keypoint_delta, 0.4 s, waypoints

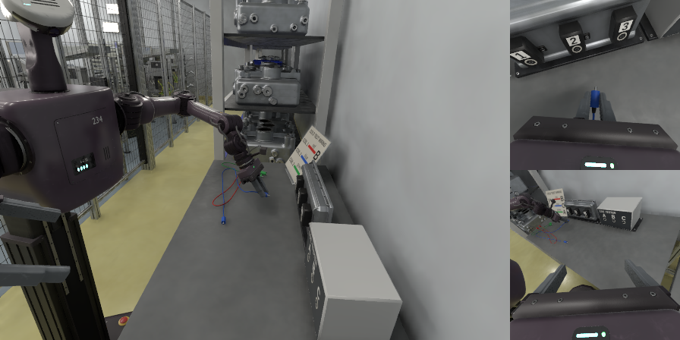R -281 259 317, 60 56 57, 56 21 -80, 110. L 48 484 908, 52 84 -14, -40 9 -91, 16. Base. Camera 1433, 1 40 92, 100 -3 0

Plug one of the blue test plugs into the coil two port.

R500500500 L557521494522492537497498512
